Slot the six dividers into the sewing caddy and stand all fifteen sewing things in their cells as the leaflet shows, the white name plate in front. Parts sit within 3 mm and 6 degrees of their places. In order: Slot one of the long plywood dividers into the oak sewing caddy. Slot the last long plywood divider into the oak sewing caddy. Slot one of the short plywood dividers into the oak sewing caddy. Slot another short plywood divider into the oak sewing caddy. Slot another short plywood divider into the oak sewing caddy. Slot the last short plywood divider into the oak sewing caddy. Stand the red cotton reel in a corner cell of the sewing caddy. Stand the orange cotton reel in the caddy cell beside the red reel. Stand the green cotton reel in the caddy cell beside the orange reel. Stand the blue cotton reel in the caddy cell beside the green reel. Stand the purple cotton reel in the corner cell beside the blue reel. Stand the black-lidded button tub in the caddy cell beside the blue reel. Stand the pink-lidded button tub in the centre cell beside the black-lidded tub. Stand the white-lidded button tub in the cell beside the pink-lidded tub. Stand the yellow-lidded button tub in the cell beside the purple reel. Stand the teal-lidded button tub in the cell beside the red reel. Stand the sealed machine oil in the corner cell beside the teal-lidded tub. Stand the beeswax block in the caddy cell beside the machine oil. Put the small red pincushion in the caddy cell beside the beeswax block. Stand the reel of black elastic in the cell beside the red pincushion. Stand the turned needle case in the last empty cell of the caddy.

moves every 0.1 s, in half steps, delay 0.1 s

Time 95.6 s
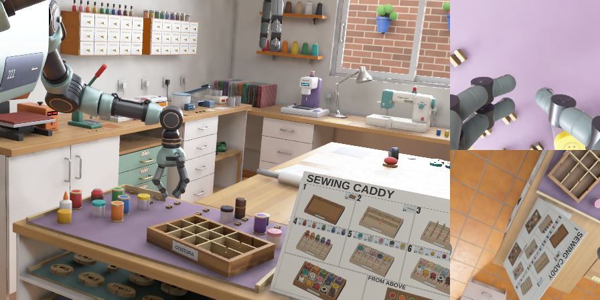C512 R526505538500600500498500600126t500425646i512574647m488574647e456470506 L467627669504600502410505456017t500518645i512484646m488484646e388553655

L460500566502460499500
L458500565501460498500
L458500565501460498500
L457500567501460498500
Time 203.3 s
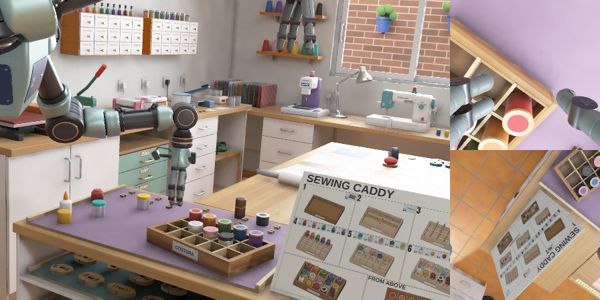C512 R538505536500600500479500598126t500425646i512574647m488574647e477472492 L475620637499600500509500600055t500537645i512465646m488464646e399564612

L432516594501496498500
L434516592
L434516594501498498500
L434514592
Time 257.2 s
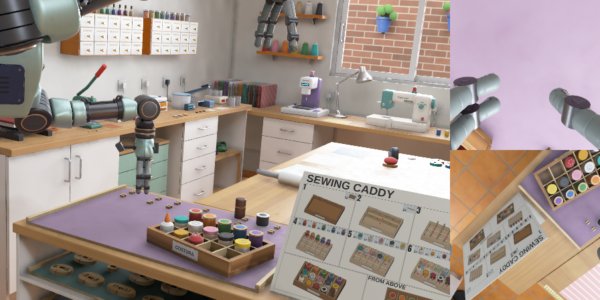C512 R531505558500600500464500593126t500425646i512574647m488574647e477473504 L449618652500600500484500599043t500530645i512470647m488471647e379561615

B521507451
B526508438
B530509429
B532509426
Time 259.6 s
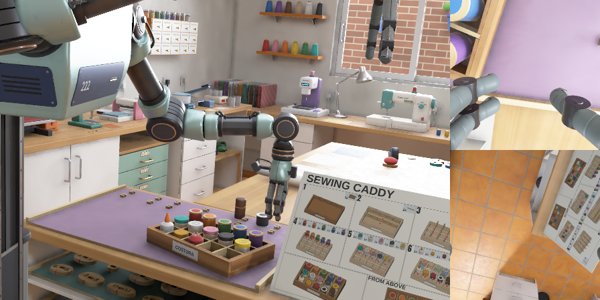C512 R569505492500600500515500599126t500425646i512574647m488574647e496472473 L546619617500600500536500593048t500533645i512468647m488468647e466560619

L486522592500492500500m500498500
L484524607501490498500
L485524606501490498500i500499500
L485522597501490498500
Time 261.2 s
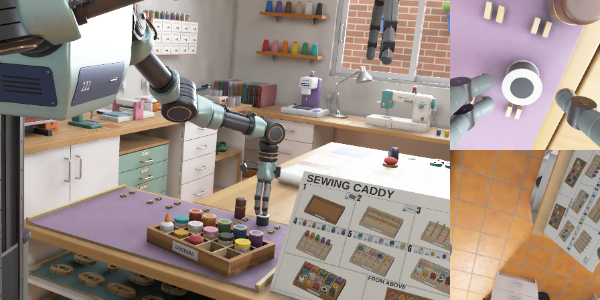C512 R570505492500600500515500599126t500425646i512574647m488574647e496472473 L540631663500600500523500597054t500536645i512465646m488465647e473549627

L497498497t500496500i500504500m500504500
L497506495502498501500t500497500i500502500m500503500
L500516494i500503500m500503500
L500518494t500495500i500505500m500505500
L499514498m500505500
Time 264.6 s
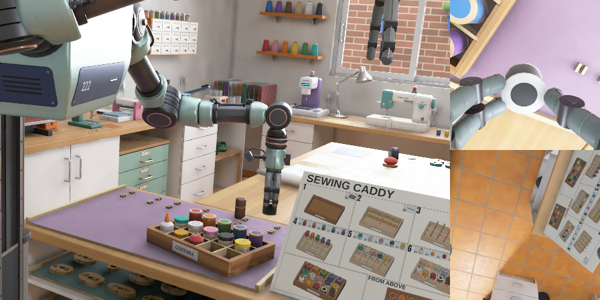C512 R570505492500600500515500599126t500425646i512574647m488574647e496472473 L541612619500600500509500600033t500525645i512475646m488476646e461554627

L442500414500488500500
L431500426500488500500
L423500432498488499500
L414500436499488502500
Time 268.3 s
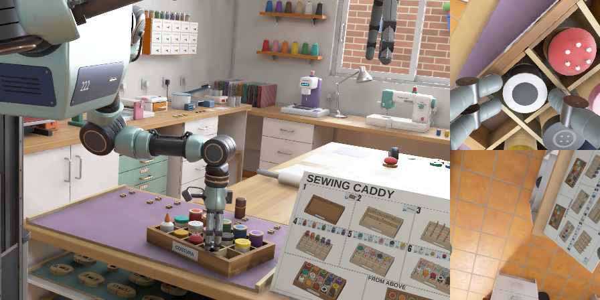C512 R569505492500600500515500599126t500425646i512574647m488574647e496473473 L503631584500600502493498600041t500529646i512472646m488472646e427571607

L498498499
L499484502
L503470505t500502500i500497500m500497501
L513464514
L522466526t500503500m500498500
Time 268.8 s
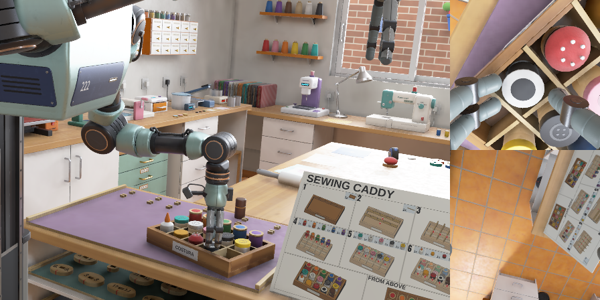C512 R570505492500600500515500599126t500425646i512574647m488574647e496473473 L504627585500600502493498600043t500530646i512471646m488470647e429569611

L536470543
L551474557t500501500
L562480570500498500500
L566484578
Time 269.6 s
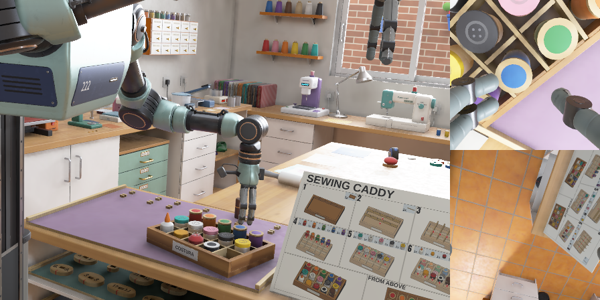C512 R570505492500600500515500599126t500425646i512574647m488574647e496472473 L526620612499600501492499600046t500532646i512469646m488469646e450554630

L533490602501498498500
L520490605501498498500
L505490607501498498500
L492492608
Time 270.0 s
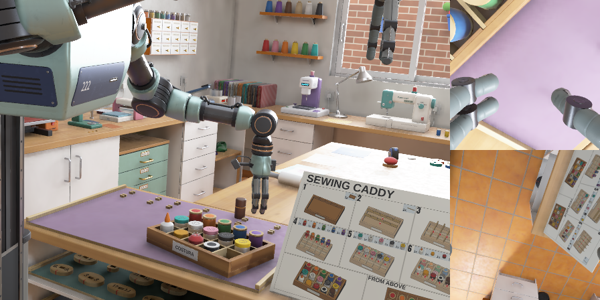C512 R570505492500600500515500599126t500425646i512574647m488574647e496472473 L533619631500600501490499600046t500532646i512469646m488469646e454548635

L480492608500498500500
L474492607500496500500
L469494603
L467500601501498498500
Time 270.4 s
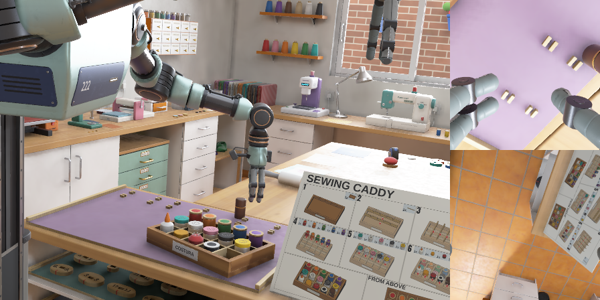C512 R570505492500600500515500599126t500425646i512574647m488574647e496472473 L530618656499600500488500599046t500532646i512469646m488469646e454536642

L470506589
L475512572
L481516547
L486518529
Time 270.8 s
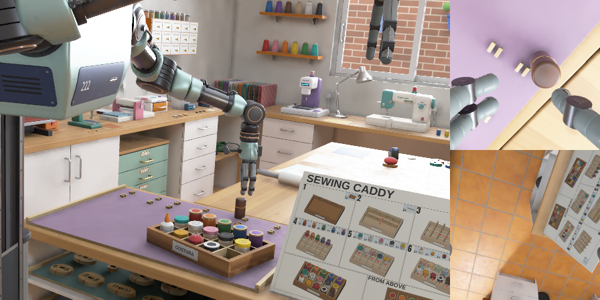C512 R570505492500600500515500599126t500425646i512574647m488574647e496472473 L524620673500600500487500599046t500532646i512469646m488469646e456535642

L490518514
L495514505
hold
hold
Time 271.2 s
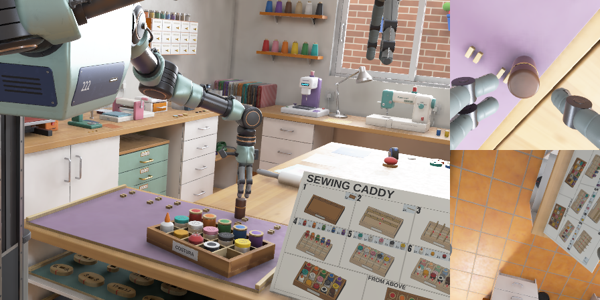C512 R570505492500600500515500599126t500425646i512574647m488574647e496472473 L523624676500600500488500599046t500532646i512469646m488469646e457538640

L496496499
hold
L496500499
L497510497
L497522497t500496500i500503500m500504500
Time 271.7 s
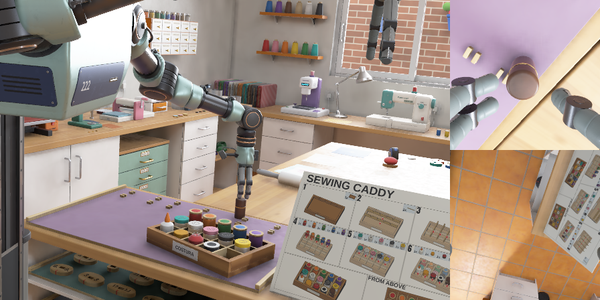C512 R570505492500600500515500599126t500425646i512574647m488574647e496472473 L523624677500600500488500599046t500532646i512469646m488469646e457539640

L497528497t500496499i500502500m500502500
L497528497t500497500i500502500m500503500
L497520497t500495500i500504500m500505500
L497512497
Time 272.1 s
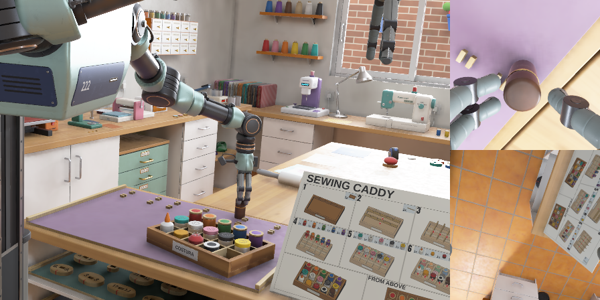C512 R570505492500600500515500599126t500425646i512574647m488574647e496472473 L523630677500600500487500599041t500529645i512471646m488471646e459542637

L497504497t500495500i500504500m500505500
Lt500495500i500504500m500505500
Lt500495500i500504500m500505500
Lt500495500i500504500m500505500
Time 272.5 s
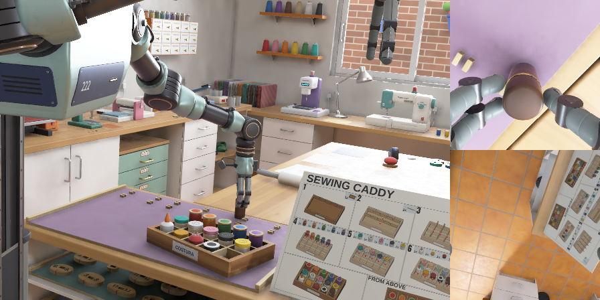C512 R570505492500600500515500599126t500425646i512574647m488574647e496472473 L523632676500600500488500599031t500524645i512475646m488476646e460544636

Lt500501500i500504501m500499500
Lt500497499i500501500m500502499
Lt500492497i500504499m500506498
Lt500487495i500507497m500510497
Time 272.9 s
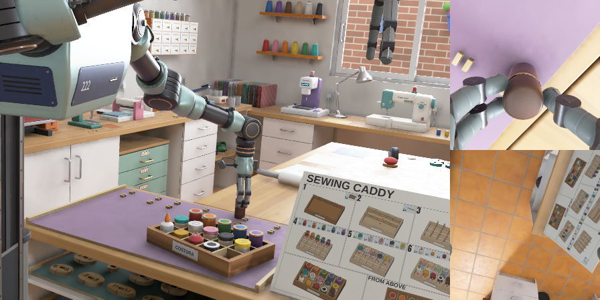C512 R570505492500600500515500599126t500425646i512574647m488574647e496472473 L523632676500600500488500599029t500523646i512478647m488477647e460544636

Lt500490497i500506498m500508498
hold
L497494497i500506498
hold
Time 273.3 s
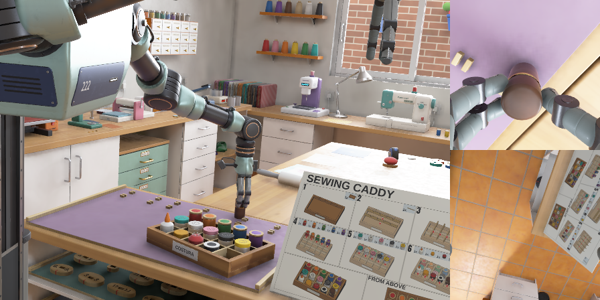C512 R570505492500600500515500599126t500425646i512574647m488574647e496472473 L523632676500600500488500599026t500521645i512478646m488478646e460544636

hold
hold
L496486499
L497474497
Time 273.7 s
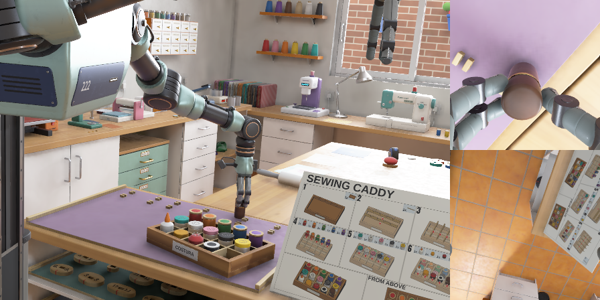C512 R570505492500600500515500599126t500425646i512574647m488574647e496472473 L523632676500600500488500599026t500521645i512478646m488478646e460544636

L498464493
L500460485
L506462470
L514462456
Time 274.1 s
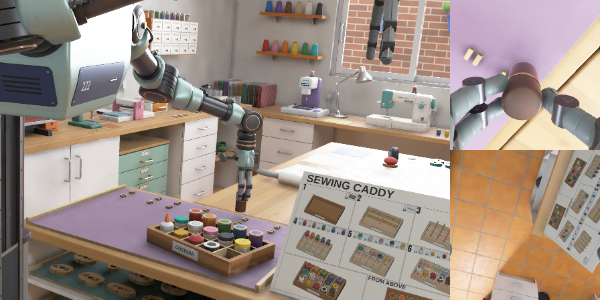C512 R570505492500600500515500599126t500425646i512574647m488574647e496472473 L524625675500600500488500599026t500521645i512478646m488478646e457540639

L523464438
L529466421
L533470405
L536472396
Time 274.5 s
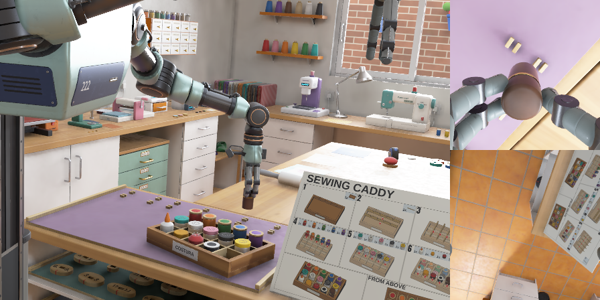C512 R570505492500600500515500599126t500425646i512574647m488574647e496472473 L530618659500600501488499599026t500521645i512478646m488478646e455537641

L533474391500498500500
L532476388
L521476388
L511476387498498499500
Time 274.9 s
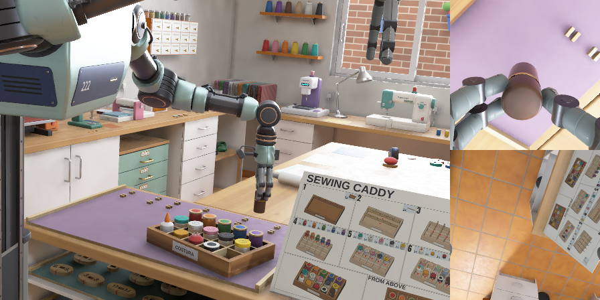C512 R570505492500600500515500599126t500425646i512574647m488574647e496472473 L537614637500600501487499599026t500521645i512478646m488478646e457545636

L495476385
L485478386
L472478393
L462478395
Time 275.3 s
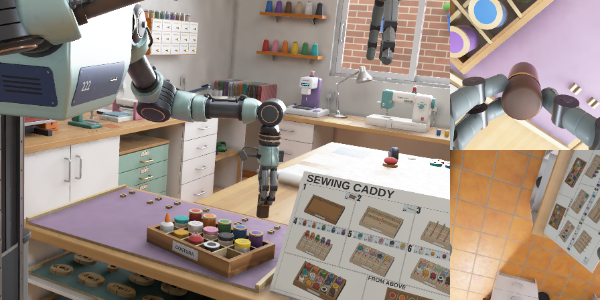C512 R570505492500600500515500599126t500425646i512574647m488574647e496472473 L535609614501600501486500599026t500521645i512478646m488478646e457553630

L451478402499498502500
L445480405i500507498m500508498
L443486410t500490497i500508498
L442492412m500509498
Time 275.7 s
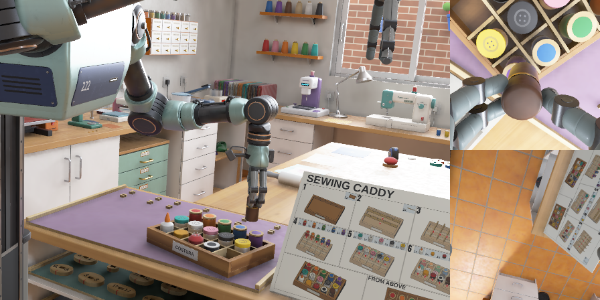C512 R570505492500600500515500599126t500425646i512574647m488574647e496472473 L525606594500600501485499599026t500521645i512478646m488478646e452561622

L450500423
L456510432
L464518447
L470528457
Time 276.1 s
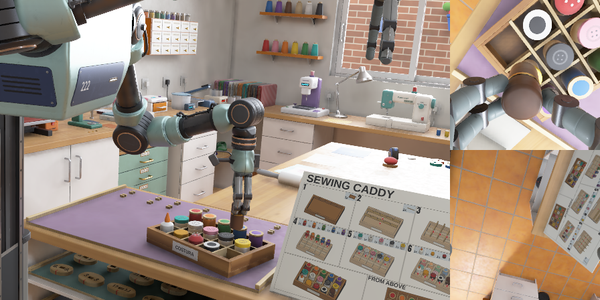C512 R570505492500600500515500599126t500425646i512574647m488574647e496472473 L517607582500600500485500599026t500521645i512478646m488479647e447570612

L479540470
L485546479
L490542489
L495530495
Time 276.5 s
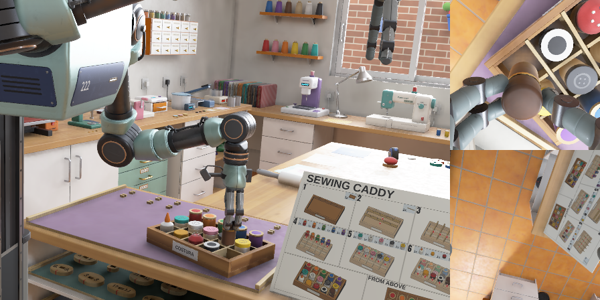C512 R570505492500600500515500599126t500425646i512574647m488574647e496473473 L513616576499600500485500599026t500521645i512478646m488479647e440576599

L496516499
hold
L498498499
hold
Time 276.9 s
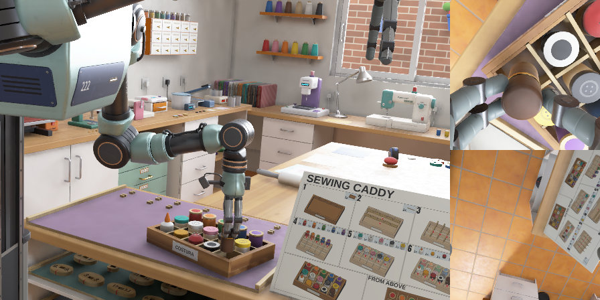C512 R570505492500600500515500599126t500425646i512574647m488574647e496473473 L513619576500600500485500599026t500521645i512478646m488479647e438577597

hold
hold
hold
L501498498
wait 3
L496512499499498496500
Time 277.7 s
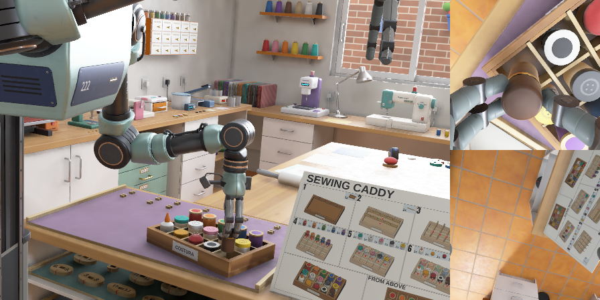C512 R570505492500600500515500599126t500425646i512574647m488574647e496473473 L514619576500600500485500599026t500521645i512478646m488479647e438577597

L496526501498498493500
L494534500498500493500
L496530499
L498524499
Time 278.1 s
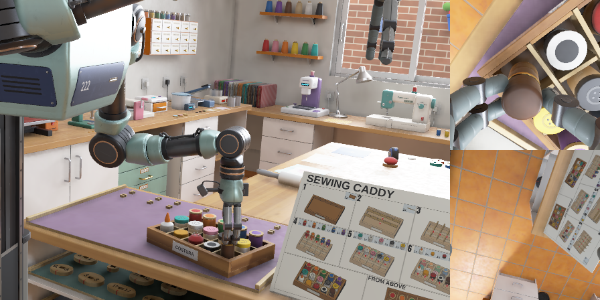C512 R569505492500600500515500599126t500425646i512574647m488574647e496473473 L513625576503600499484502599026t500521645i512478646m488479647e435576597

L499516498t500492498i500506498m500507498
L499508498t500497499i500502499m500502499
Lt500501500i500499500m500499500
Lt500502500i500498500m500498500
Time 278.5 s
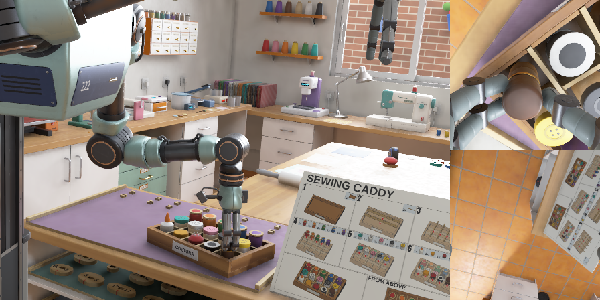C512 R570505492500600500515500599126t500425646i512574647m488574647e496473473 L513628576503600499484502599027t500522646i512477646m488478647e434577596

Lt500503500i500497500m500497500
Lt500503500i500497500m500497500
hold
Lt500502500i500501500
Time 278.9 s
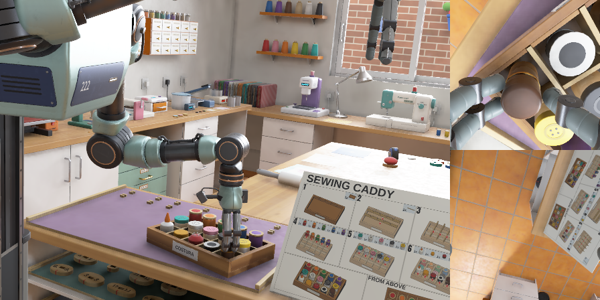C512 R570505492500600500515500599126t500425646i512574647m488574647e496473473 L513628576503600499484502599034t500526646i512474646m488475647e434577596

Li500501500
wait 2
L498482499
L498464501t500504500i500496501m500496500
L498450508t500512500i500487501m500488500
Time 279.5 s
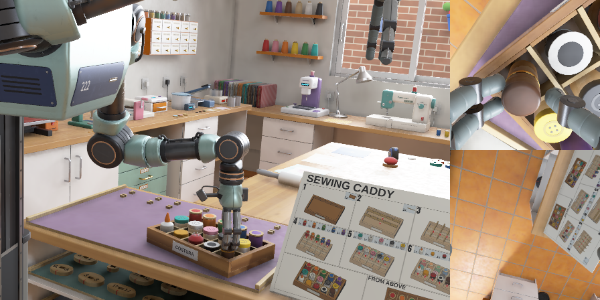C512 R570505492500600500515500599126t500425646i512574647m488574647e496473473 L513626576504600499484502599035t500527646i512475646m488474647e434577597

L498444516t500520500i500479500m500480500
L500442525t500519500i500481500m500481500
L501444529
L500448531
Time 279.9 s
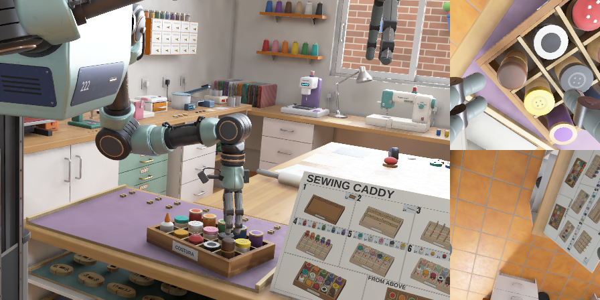C512 R570505492500600500515500599126t500425646i512574647m488574647e496473473 L513615580504600499484502599073t500546646i512456647m488456647e437573606

L499452527
L498456524
L498458522
L499460520
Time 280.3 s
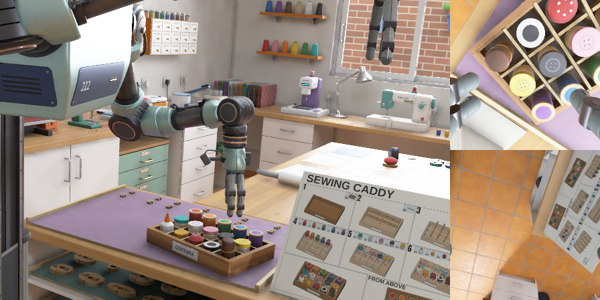C512 R570505492500600500515500599126t500425646i512574647m488574647e496473473 L514606586504600499484501599080t500549646i512453647m488452647e442563621

L499462518
L499466518
L499470518
L498470516
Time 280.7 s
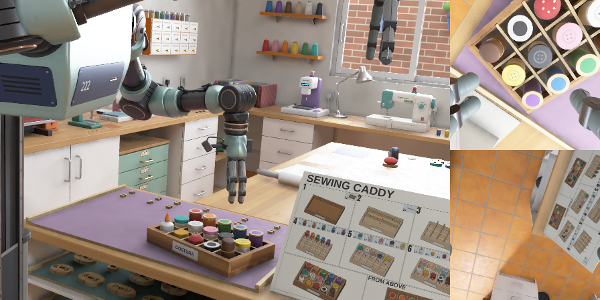C512 R570505492500600500515500599126t500425646i512574647m488574647e496473473 L514598590504600499484501599080t500549646i512453647m488452647e447547636

L496472514
L497478510
L498484506
L497488503
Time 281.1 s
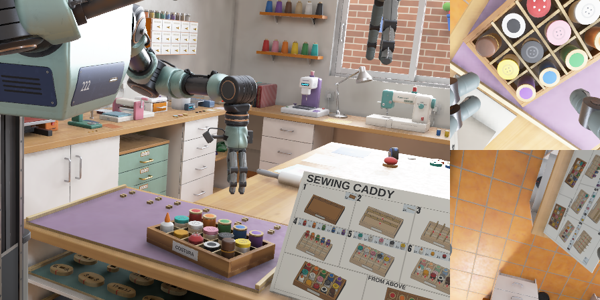C512 R570505492500600500515500599126t500425646i512574647m488574647e496472473 L514594593503600499484502599080t500549646i512453647m488452647e450535643

L497492503
hold
hold
hold
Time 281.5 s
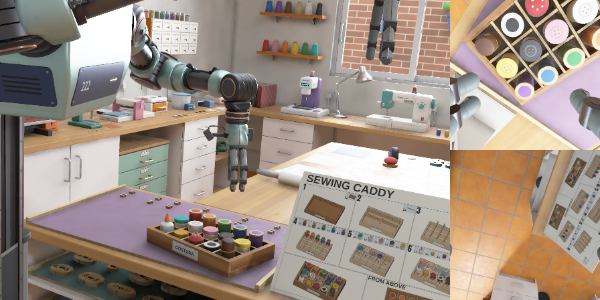C512 R570505492500600500515500599126t500425646i512574647m488574647e496472473 L514593593503600499484502599080t500549646i512453647m488452647e451531644

hold
hold
L496496501
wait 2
L496498499
hold
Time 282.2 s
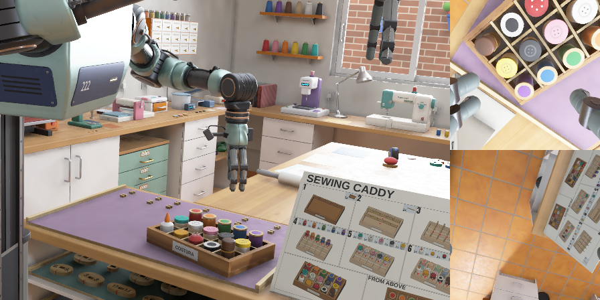C512 R570505492500600500515500599126t500425646i512574647m488574647e496472473 L514593594503600499484502599080t500549646i512453647m488452647e451530645

hold
hold
hold
hold
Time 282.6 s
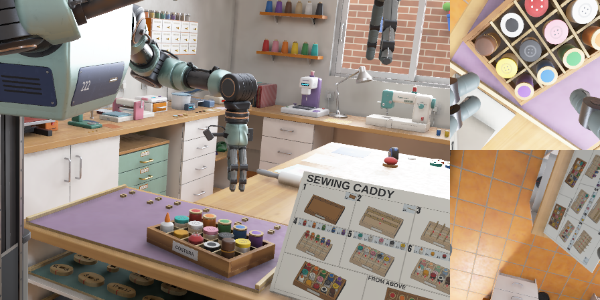C512 R570505492500600500515500599126t500425646i512574647m488574647e496472473 L514593594503600499484502599080t500549646i512453647m488452647e451530645

hold
hold
hold
hold
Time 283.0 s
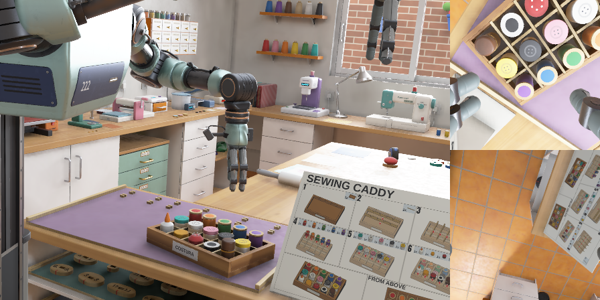C512 R570505492500600500515500599126t500425646i512574647m488574647e496472473 L514593594503600499484502599080t500549646i512453647m488452647e451530645

done
